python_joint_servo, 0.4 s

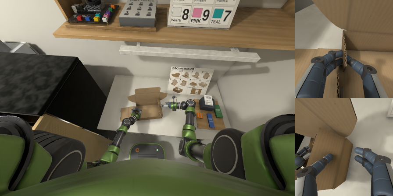R joints 19 2 79 73 -101 40, 510 -162 112, 43 58 -69, 39 -81 -43, 52, tips 0 -35 145, 12 35 146, -12 34 147. L joints -13 -16 84 77 -28 25, 494 105 39, 82 3 -57, 5 -100 1, 0, tips 0 6 144, 12 -8 145, -12 -7 146. Torso joints 761. Base. Head 0 60. Camera 96 -1 950, 50 0 -87, 0 -100 0
right.servo_j([0.338, 0.035, 1.371, 1.269, -1.770, 0.703])
right.gripper.move(0.052)
right.move_thumb(0.000, -0.035, 0.145)
right.move_index(0.012, 0.035, 0.146)
right.move_middle(-0.012, 0.034, 0.147)
left.servo_j([-0.225, -0.281, 1.460, 1.344, -0.484, 0.436])
left.gripper.move(0.000)
left.move_thumb(0.000, 0.006, 0.144)
left.move_index(0.012, -0.008, 0.145)
left.move_middle(-0.012, -0.007, 0.146)
torso.move(0.761)
base.move(0.000, 0.000, 0.000)
head.move(-0.002, 1.046)

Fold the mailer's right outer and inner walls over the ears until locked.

right.servo_j([0.238, 0.012, 1.301, 1.279, -1.625, 0.616])
right.gripper.move(0.054)
right.move_thumb(0.000, -0.036, 0.146)
left.servo_j([-0.224, -0.272, 1.422, 1.408, -0.486, 0.358])
left.move_thumb(0.000, -0.020, 0.127)
left.move_index(0.012, 0.015, 0.134)
left.move_middle(-0.012, 0.015, 0.134)
torso.move(0.760)
